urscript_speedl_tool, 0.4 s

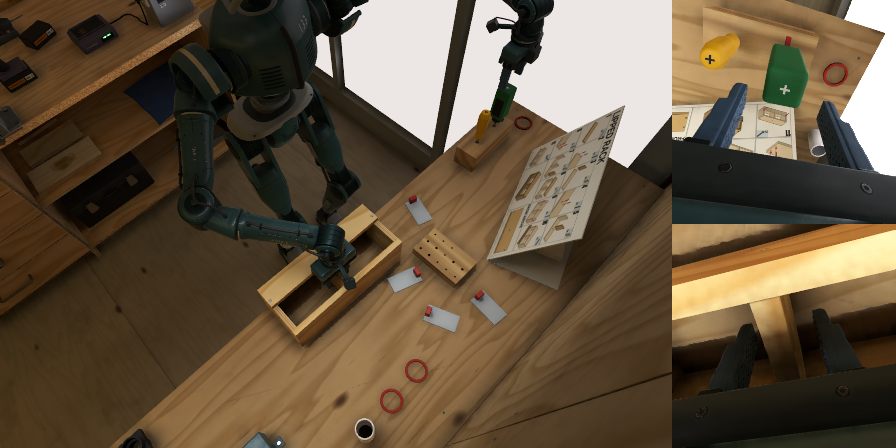R -86 1082 444, -1 100 0, -75 -1 -67, 50. L 402 884 923, 0 100 0, 71 0 71, 64. Base. Camera 1147, -7 87 49, 100 8 0

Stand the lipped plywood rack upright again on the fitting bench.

speedl(in_tool([-0.002, 0.000, 0.020, 0.00, 0.00, 0.00]), a=5) # right
rq_move(138) # right
speedl(in_tool([0.000, 0.000, 0.000, 0.00, 0.00, 0.00]), a=5) # left
rq_move(107) # left
set_base([0.000, 0.000, 0.000])
